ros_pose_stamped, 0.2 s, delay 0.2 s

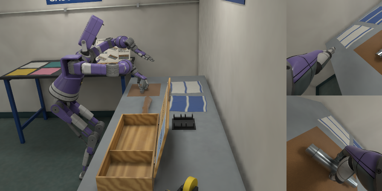R 563 -7 876, -2 -18 -98, 100 -6 -1, 22, tips 15 31 124, 20 66 125, 5 70 125, -12 73 121. L 533 286 1014, 0 0 -100, -100 1 0, 30, tips 56 -104 74, 27 -144 97, 5 -154 102, -18 -145 98. Base. Camera 844 -2065 1628, -13 92 -37, 99 11 -6
right_pose: {position: {x: 0.5632, y: -0.0068, z: 0.8762}, orientation: {x: 0.724, y: 0.684, z: -0.067, w: 0.059}}
right_gripper: {position: 0.0223}
right_thumb: {thumb_x: 0.0152, thumb_y: 0.0307, thumb_z: 0.1240}
right_index: {index_x: 0.0200, index_y: 0.0659, index_z: 0.1254}
right_middle: {middle_x: 0.0048, middle_y: 0.0701, middle_z: 0.1251}
right_ring: {ring_x: -0.0122, ring_y: 0.0735, ring_z: 0.1213}
left_pose: {position: {x: 0.5329, y: 0.2861, z: 1.0138}, orientation: {x: -0.703, y: 0.711, z: 0.000, w: 0.003}}
left_gripper: {position: 0.0298}
left_thumb: {thumb_x: 0.0557, thumb_y: -0.1038, thumb_z: 0.0742}
left_index: {index_x: 0.0271, index_y: -0.1436, index_z: 0.0972}
left_middle: {middle_x: 0.0046, middle_y: -0.1536, middle_z: 0.1019}
left_ring: {ring_x: -0.0182, ring_y: -0.1447, ring_z: 0.0976}
base: {forward: 0.0000, left: 0.0000, turn_left: 0.000}

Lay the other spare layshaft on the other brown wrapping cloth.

right_pose: {position: {x: 0.5635, y: -0.0078, z: 0.8752}, orientation: {x: 0.724, y: 0.684, z: -0.066, w: 0.060}}
right_gripper: {position: 0.0073}
right_thumb: {thumb_x: 0.0157, thumb_y: 0.0447, thumb_z: 0.1195}
right_index: {index_x: 0.0200, index_y: 0.0563, index_z: 0.1229}
right_middle: {middle_x: 0.0048, middle_y: 0.0661, middle_z: 0.1236}
right_ring: {ring_x: -0.0122, ring_y: 0.0715, ring_z: 0.1208}
left_pose: {position: {x: 0.5321, y: 0.2861, z: 1.0142}, orientation: {x: -0.703, y: 0.711, z: -0.001, w: 0.003}}
left_gripper: {position: 0.0297}
left_thumb: {thumb_x: 0.0558, thumb_y: -0.1035, thumb_z: 0.0744}
left_middle: {middle_x: 0.0046, middle_y: -0.1537, middle_z: 0.1017}
left_ring: {ring_x: -0.0181, ring_y: -0.1447, ring_z: 0.0975}
base: {forward: 0.0002, left: -0.0002, turn_left: 0.000}
